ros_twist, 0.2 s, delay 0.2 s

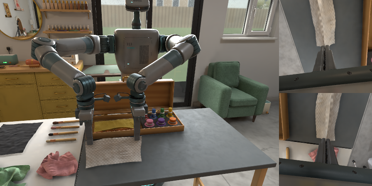R 667 -292 109, 0 0 -100, 100 1 0, 2. L 663 -83 109, 0 0 -100, -100 -1 0, 2. Base. Camera 1376 -188 600, -92 15 -36, 15 99 1

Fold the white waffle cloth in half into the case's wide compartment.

right_twist: {linear: {x: -0.002, y: 0.000, z: 0.035}, angular: {x: -0.02, y: 0.04, z: 0.00}}
right_gripper: {position: 0.000}
left_twist: {linear: {x: 0.001, y: -0.001, z: 0.032}, angular: {x: 0.00, y: 0.00, z: 0.00}}
left_gripper: {position: 0.000}
cmd_vel: {linear: {x: 0.000, y: 0.000}, angular: {z: 0.00}}
